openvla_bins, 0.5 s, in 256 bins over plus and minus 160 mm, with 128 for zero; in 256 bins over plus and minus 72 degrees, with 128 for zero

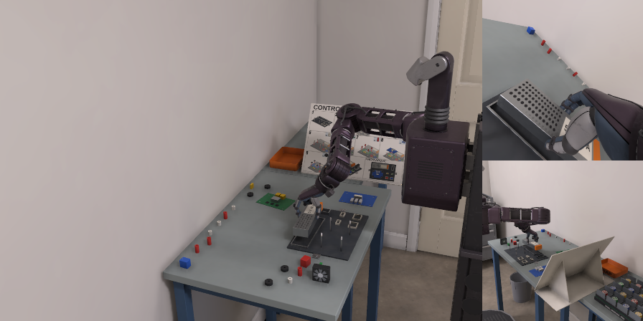R 227 185 1810, 6 91 41, -93 -10 36, 45, tips 13 9 105, 20 67 105, 5 67 105, -9 35 47, -18 35 43. Base. Camera 992, -5 -91 -41

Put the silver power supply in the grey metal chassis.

128 141 130 128 130 129 97 128 128 128 128 128 128 128 128 128 128 128 128 128 128 128 128 128 128
